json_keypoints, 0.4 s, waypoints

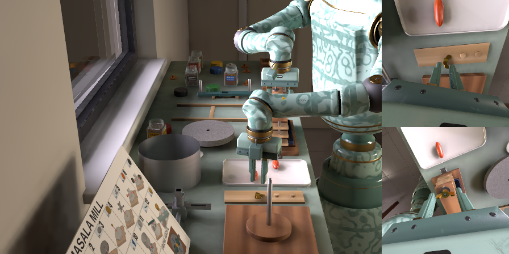R 372 97 168, -2 0 -100, 87 -50 -2, 50. L 552 339 72, 1 -1 -100, -77 63 -2, 20. Base. Camera 1072 1487 774, -26 -88 -40, -95 29 -4
{"right": {"points": [374.9, 97.5, 288.3, 342.0, 114.9, 168.9, 402.6, 79.8, 167.7]}, "left": {"points": [550.9, 340.7, 192.1, 536.6, 351.5, 71.8, 567.4, 326.4, 72.4]}, "base": [0.0, 0.0, 0.000]}

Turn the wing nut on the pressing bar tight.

{"right": {"points": [374.9, 97.5, 288.3, 349.4, 110.7, 168.8, 395.2, 84.0, 167.8]}, "left": {"points": [550.4, 340.8, 191.6, 536.1, 351.6, 71.3, 566.9, 326.5, 72.0]}, "base": [0.3, 0.8, 0.001]}
